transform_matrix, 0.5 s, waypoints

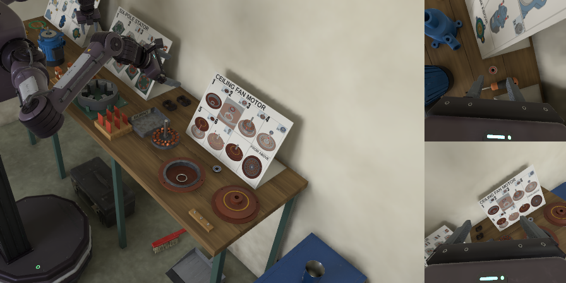R 464 -459 427, 81 -10 -57, -34 -88 -33, 110. L 635 419 128, 13 24 -96, 94 -34 4, 50. Base. Camera -348 -1451 1266, 54 51 -67, 74 -67 9
right matrix: 0.473 -0.338 0.814 0.464 -0.464 -0.881 -0.096 -0.459 0.749 -0.333 -0.573 0.427; gripper: 0.110
left matrix: 0.320 0.939 0.129 0.635 0.909 -0.342 0.238 0.419 0.267 0.041 -0.963 0.128; gripper: 0.050
base: 0.000 0.000 0.000

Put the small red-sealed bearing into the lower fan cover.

right matrix: 0.473 -0.337 0.814 0.464 -0.464 -0.881 -0.095 -0.459 0.749 -0.333 -0.573 0.427
left matrix: 0.234 0.970 0.064 0.643 0.937 -0.242 0.253 0.434 0.261 0.000 -0.965 0.118
